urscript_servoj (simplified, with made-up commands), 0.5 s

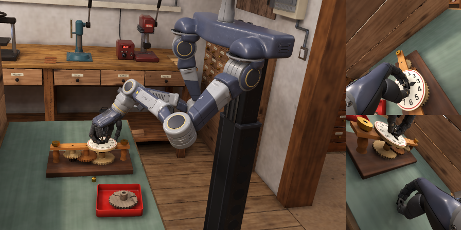R joints 28 -12 -6 112 20 -69 -37, 386 -244 27, 0 0 -100, 98 22 0, 16, tips 15 28 124, 24 60 126, 6 60 126, -10 40 66, -21 39 59. L joints 6 58 -82 88 22 -83 71, 485 -67 123, 0 0 -100, -99 13 0, 15, tips 15 -31 124, 24 -60 126, 6 -62 125, -10 -43 56, -22 -42 51. Torso joints 694. Base. Camera 870 1187 777, -44 -81 -38, -89 45 9
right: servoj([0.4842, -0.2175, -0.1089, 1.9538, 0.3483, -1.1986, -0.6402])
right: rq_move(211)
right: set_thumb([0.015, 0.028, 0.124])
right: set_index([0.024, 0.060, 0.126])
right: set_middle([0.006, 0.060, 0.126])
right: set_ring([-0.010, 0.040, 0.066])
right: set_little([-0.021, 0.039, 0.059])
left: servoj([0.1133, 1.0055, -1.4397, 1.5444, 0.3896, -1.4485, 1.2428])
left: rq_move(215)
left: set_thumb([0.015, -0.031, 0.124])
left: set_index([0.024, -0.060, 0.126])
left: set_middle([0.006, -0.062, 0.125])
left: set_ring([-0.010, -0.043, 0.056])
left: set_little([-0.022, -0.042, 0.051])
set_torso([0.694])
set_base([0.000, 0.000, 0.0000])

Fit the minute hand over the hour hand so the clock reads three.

right: servoj([0.4845, -0.2198, -0.1083, 1.9513, 0.3477, -1.1983, -0.6416])
right: rq_move(255)
right: set_thumb([0.016, 0.042, 0.121])
right: set_index([0.023, 0.054, 0.123])
right: set_middle([0.006, 0.054, 0.123])
right: set_ring([-0.010, 0.040, 0.061])
right: set_little([-0.020, 0.039, 0.055])
left: servoj([0.1092, 1.0319, -1.4066, 1.5664, 0.4202, -1.4837, 1.2177])
left: rq_move(188)
left: set_thumb([0.015, -0.027, 0.124])
left: set_index([0.024, -0.068, 0.125])
left: set_middle([0.006, -0.066, 0.125])
left: set_ring([-0.010, -0.041, 0.060])
left: set_little([-0.021, -0.040, 0.053])
